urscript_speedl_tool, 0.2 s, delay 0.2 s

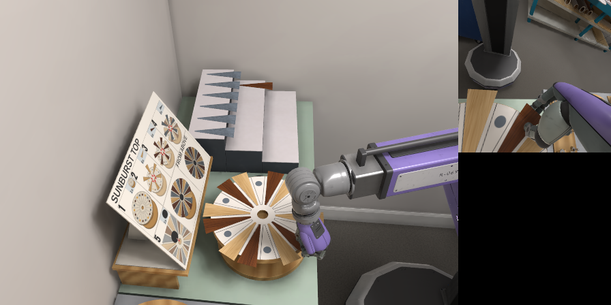R 158 957 643, -30 91 30, 67 42 -61, 23, tips 15 30 122, 23 66 123, 6 70 122, -8 29 73, -18 31 64. Base. Camera 1109, -3 69 72, 100 4 0

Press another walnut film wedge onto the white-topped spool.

speedl(in_tool([-0.004, 0.039, 0.063, 0.00, 0.00, 0.00]), a=5)
rq_move(192)
set_thumb([0.000, 0.000, 0.000])
set_index([0.000, -0.009, 0.002])
set_middle([0.000, 0.000, 0.000])
set_ring([0.000, 0.002, 0.007])
set_little([0.000, 0.000, 0.000])
set_base([0.000, 0.000, 0.00])
